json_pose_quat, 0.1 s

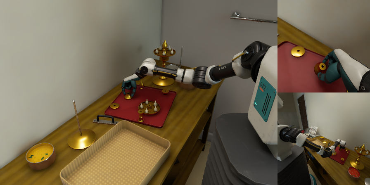R 532 -569 34, 12 23 -97, 91 -41 1, 23, tips 15 20 124, 15 73 125, 7 44 74, -10 40 66, -21 39 60. Base. Camera 423 505 728, 4 -84 -54, -100 -3 -2
{"arm": {"position": [0.532, -0.569, 0.034], "rotation": [0.068, -0.833, -0.537, -0.114], "gripper": 0.023, "thumb": [0.015, 0.020, 0.124], "index": [0.015, 0.073, 0.125], "middle": [0.007, 0.044, 0.074], "ring": [-0.010, 0.040, 0.066], "little": [-0.021, 0.039, 0.060]}, "base": [0.000, 0.000, 0.000]}

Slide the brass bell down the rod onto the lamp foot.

{"arm": {"gripper": 0.022, "thumb": [0.015, 0.022, 0.124], "index": [0.015, 0.071, 0.125], "middle": [0.006, 0.044, 0.074], "little": [-0.021, 0.039, 0.059]}}
